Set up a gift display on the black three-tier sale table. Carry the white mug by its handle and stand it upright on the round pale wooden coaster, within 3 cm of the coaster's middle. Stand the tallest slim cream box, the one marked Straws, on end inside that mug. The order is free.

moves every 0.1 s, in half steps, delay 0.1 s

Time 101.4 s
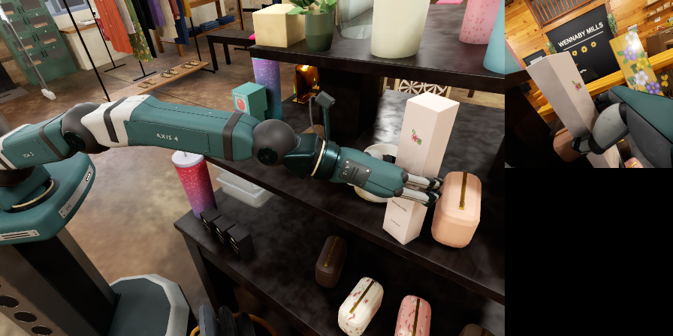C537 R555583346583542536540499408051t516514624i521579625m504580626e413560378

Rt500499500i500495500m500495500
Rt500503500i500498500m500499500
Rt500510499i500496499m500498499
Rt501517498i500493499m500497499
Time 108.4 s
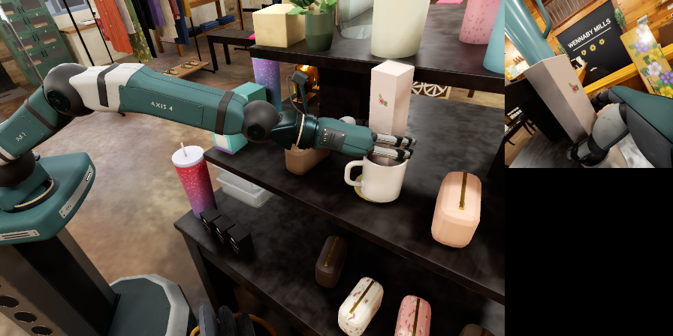C537 R551578371583533545547500412080t515499625i521594626m504594625e408544387

R464480480
R462480477501504502500
R458478472501504502500
R455478465500506500500
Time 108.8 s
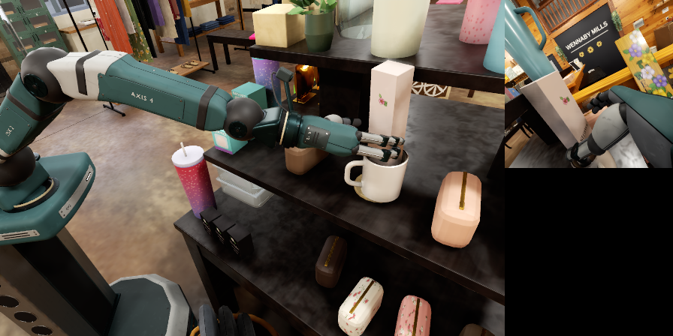C537 R543574366584533543545501411080t515499625i521594626m504594625e402535387

R453478459500508500500
R450476452500508500500
R448476448500510500500
R451478449500508500500
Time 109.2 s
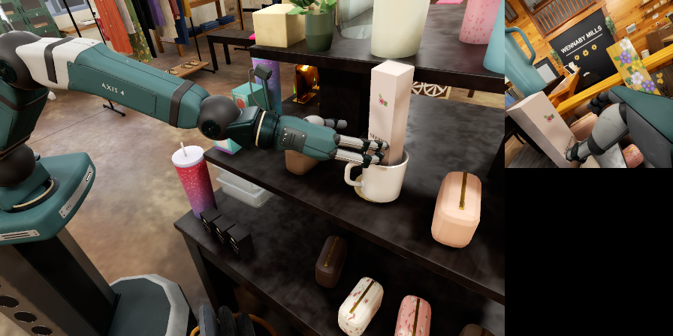C537 R533569358587532538540501408080t515499625i521594626m504594625e394527385

R456480456501508502500
R466486466501506502500
R476490478500504500500
R488494486
